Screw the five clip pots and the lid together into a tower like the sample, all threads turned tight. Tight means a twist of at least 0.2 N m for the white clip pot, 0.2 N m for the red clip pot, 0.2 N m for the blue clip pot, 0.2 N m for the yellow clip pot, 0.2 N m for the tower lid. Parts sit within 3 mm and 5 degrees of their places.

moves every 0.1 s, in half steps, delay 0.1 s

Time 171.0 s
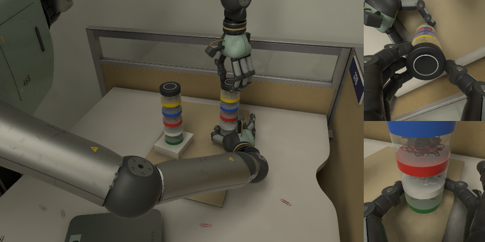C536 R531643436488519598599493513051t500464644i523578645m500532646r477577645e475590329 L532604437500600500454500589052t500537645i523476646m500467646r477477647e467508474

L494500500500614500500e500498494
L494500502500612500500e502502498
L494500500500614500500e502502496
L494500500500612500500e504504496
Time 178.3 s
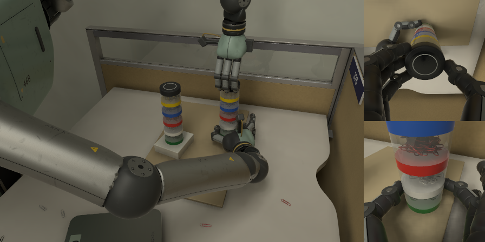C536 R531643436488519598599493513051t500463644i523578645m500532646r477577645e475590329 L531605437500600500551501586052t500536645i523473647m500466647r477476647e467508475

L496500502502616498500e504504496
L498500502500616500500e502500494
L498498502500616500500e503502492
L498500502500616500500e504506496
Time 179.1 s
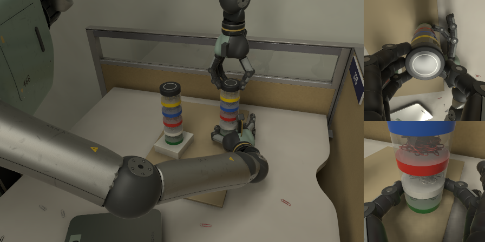C536 R531643436488519598599494513051t500464644i523578645m500532646r477577645e475590329 L531605437500600500577500437052t500536645i523474647m500466647r477476647e467507475

L500500502500612500500e504504494
L500500502500610500500e504504494
L500500500500596500500e508510497
L500500500500582500500e510516503
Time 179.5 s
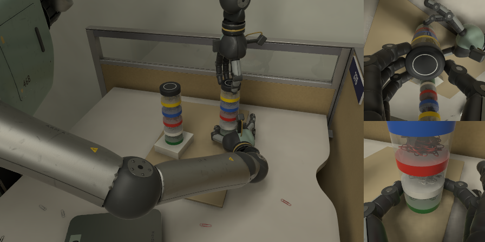C536 R531643436488519598599494513051t500463645i523578645m500531646r477577645e475590329 L531605438500600500506500400052t500536645i523473647m500466647r477477647e467507474

L500500500500566498500i500511497r500502499e511520507
L500500500500552498500i500513497r500498500e508516503
L500500500500532500500
Rt500531491m500456480
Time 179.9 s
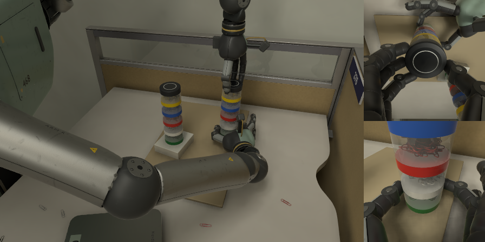C536 R532643436489519598599495512051t500463645i523578645m500531646r477577645e475591329 L531605438500600500458500409051t500536645i523471647m500467647r477483645e468509476

hold
hold
Rt500519496m500471491 L500498498500506498500t500491498i500508498m500505499r500501500
Rt500503500m500495500 L500498498500508498500t500499500i500501500m500501500r500501500
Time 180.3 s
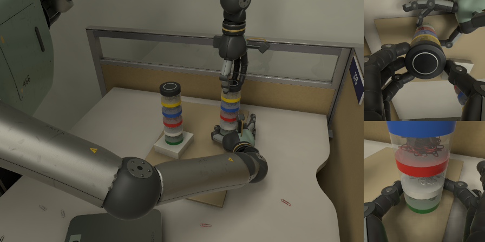C536 R532643436489519598599494512051t500463645i523578645m500531646r477577645e475591329 L531605438500600500454500411052t500536645i523472647m500466647r477480645e468509476

Rt500499500m500500501 L498496500500508500500t500501500i500499500m500499500r500499500
R496498500 L498492500500508500500
R496496500t500499500m500499500 L498474498500506500500t500501500i500499500m500499500r500498500
Rt500499500m500500499 L496454498i500499500m500499500r500498500
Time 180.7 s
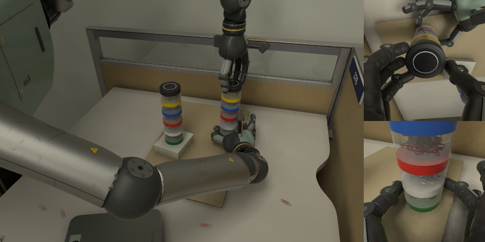C536 R532643436489519598599494513055t500461645i523578645m500534647r477577645e475590329 L531605438500600500449500414055t500538645i523470647m500465647r477479646e468509476

Rt500496500m500503499 L496436500t500504500i500496500m500496500r500495500
R498494498t500492500i500511494m500510500r500511494 L496428504t500507500i500490500m500493500r500488501
R501492482t500490500i500517491m500514500r500517491 L495432520t500510500i500486499m500490500r500482501
R503490464t500488500i500515491m500514500r500517491 L495444540t500512500i500486499m500488500r500479501
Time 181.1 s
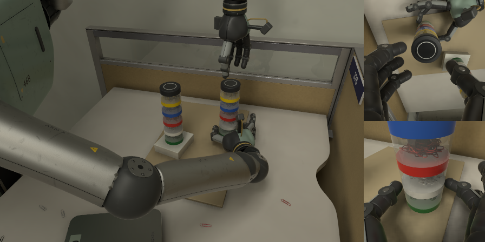C536 R531642435488519597599493514065t500457645i523583643m500539646r477582643e475590329 L531591438500600500448500414063t500542645i523465647m500461647r477472646e464503474

R506486443t500488500i500513491m500512500r500513491 L494464557t500513500i500486499m500488499r500481500
R507478431t500490500i500509493m500509500r500509493 L494482563t500513500i500487500m500488500r500483500
R509468427t500495500i500508494m500505500r500507494 L494490559t500509500i500491500m500492500
R507462433r500507493 L495492546t500504500m500496500
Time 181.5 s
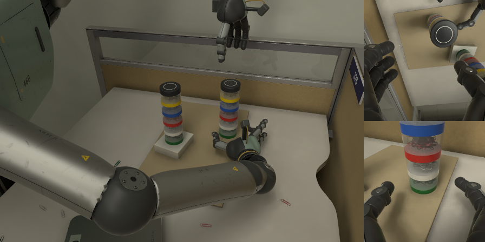C536 R533639422488519597599493513091t500445645i523600632m500553647r477597634e474588321 L531584450500600500449500414091t500556645i523449647m500447647r477449647e460498479

R504462446i500502498r500504496 L496496524
R503470458r500502498 L497498508500500500500t500498500
R500484478r500504496
R499492492i500502498r500504496
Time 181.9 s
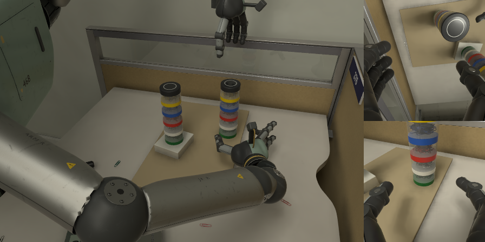C536 R534632411488519598599493513092t500444645i523601631m500554646r477599632e472583311 L531584455500600500449500414094t500557645i523446646m500445647r477446647e458498482

hold
R498498502r500504496 L496500500
hold
Rr500504496
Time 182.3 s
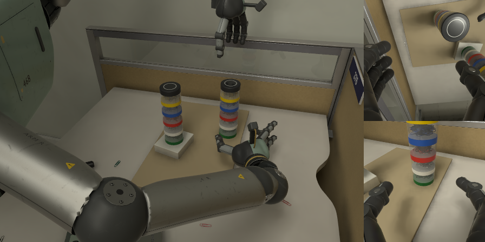C536 R534632411488519597599493513092t500444645i523601631m500554646r477600632e472583311 L531584455500600500449500414093t500556645i523446646m500445647r477446647e458498482

hold
hold
hold
hold
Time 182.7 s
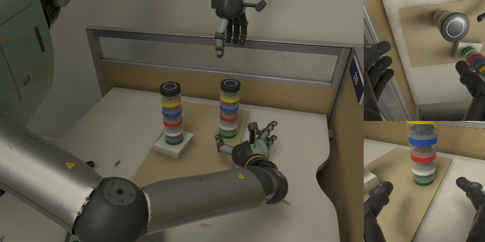C536 R534632411488519597599493514093t500444645i523601631m500554646r477600632e472583311 L531584455500600500449500414093t500556645i523446646m500445647r477446647e458498482

hold
hold
hold
hold
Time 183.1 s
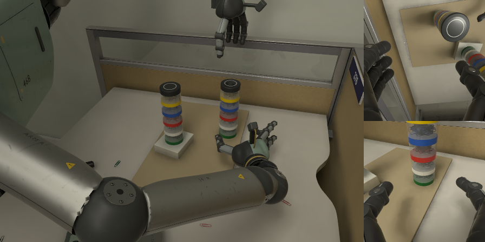C536 R534632411488519597599493514093t500444645i523601631m500554646r477600632e472583311 L531584455500600500449500414093t500556645i523446646m500445647r477446647e458498482

done
